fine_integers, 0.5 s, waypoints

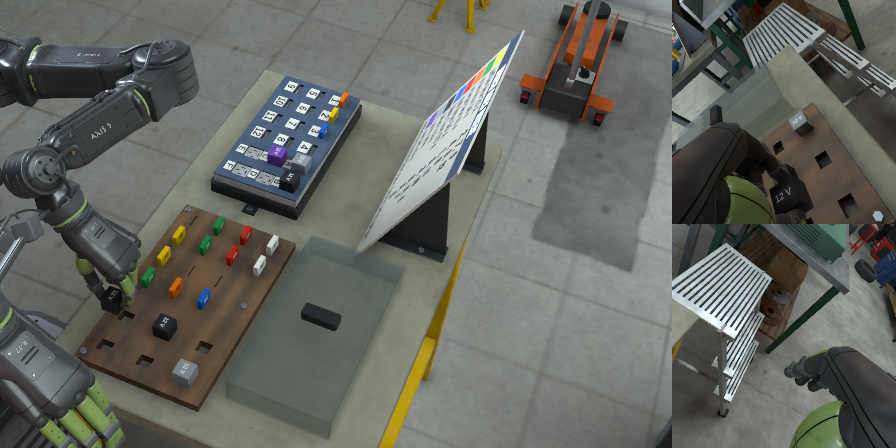R 597 -275 282, 0 0 -100, 100 0 0, 96, tips 15 -12 123, 21 106 124, 4 106 125, -13 107 122, -28 104 102. L 436 -12 90, 0 0 -100, -100 -7 0, 11, tips 15 -29 124, 15 -66 125, 7 -44 67, -10 -41 59, -21 -40 54. Camera 1019 -614 1138, -26 63 -73, 89 45 7
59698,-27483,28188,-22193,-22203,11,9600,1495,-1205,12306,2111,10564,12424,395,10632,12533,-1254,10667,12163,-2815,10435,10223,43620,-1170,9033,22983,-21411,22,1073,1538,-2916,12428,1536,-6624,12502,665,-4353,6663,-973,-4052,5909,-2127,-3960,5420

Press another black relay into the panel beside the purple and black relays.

59720,-27356,28216,-22195,-22207,16,9600,1492,-1200,12307,2112,10562,12425,393,10631,12533,-1256,10666,12164,-2816,10434,10224,44916,11064,10334,22972,-21403,-10,0,1732,-4862,11816,1835,-4637,11813,667,-4456,6315,-974,-4188,5652,-2153,-4141,5111
